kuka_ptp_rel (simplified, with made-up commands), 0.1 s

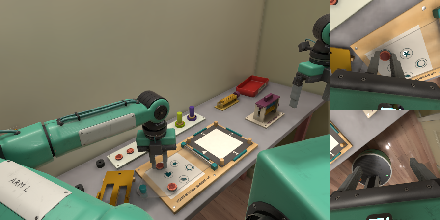R joints 105 60 -87 122 -75 100 -117, 464 -275 178, 0 0 -100, 0 -100 0, 110. L joints 92 52 -95 121 89 -86 53, 489 214 36, 0 0 -100, -27 -96 0, 24. Torso joints 504. Camera 3 282 518, 84 -17 -51, -24 -97 -7

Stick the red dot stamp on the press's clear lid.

R: PTP_REL {A1 0.03, A2 0.06, A3 0.03, A4 0.08, A5 0.03, A6 0.01, A7 0.02}
L: PTP_REL {A1 0.14, A2 0.03, A3 0.13, A4 0.13, A5 0.10, A6 -0.15, A7 0.04}
L: GRIP(39.5)
